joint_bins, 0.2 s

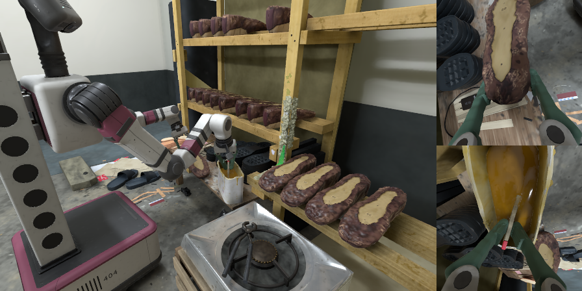R joints 29 14 95 18 -108 151, 518 -274 85, 25 7 -97, -63 76 -11, 7. L joints 51 3 46 40 -84 -95, 574 75 37, 6 -55 -83, -96 21 -21, 67. Torso joints 303. Camera -128 -866 558, 65 65 -40, 70 -71 -2

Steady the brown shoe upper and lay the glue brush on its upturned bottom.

128 134 139 143 125 130 0 128 128 128 128 128 128 145 128
